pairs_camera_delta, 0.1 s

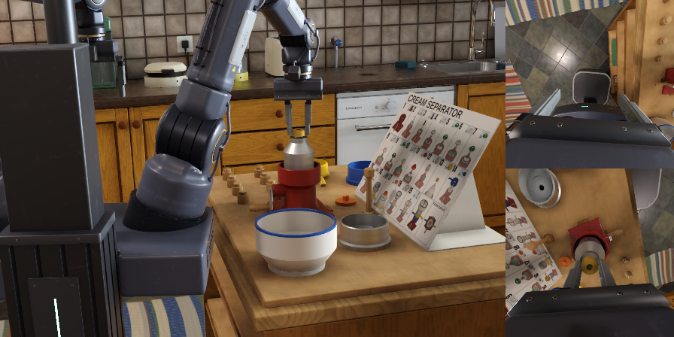R 108 -92 1577, 3 97 25, -100 1 7, 30. L -370 -179 1581, 3 97 26, 100 -3 -2, 110. Base. Camera 1328, -4 -97 -26

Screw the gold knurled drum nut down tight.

R: position x=+0 y=+0 z=+0 rotation rx=+0.1 ry=+2.4 rz=+0.7 grip=+11 | L: position x=+0 y=+0 z=+0 rotation rx=+0.1 ry=+0.0 rz=+0.0 | base forward=+0 left=+0 turn_left=+0.0
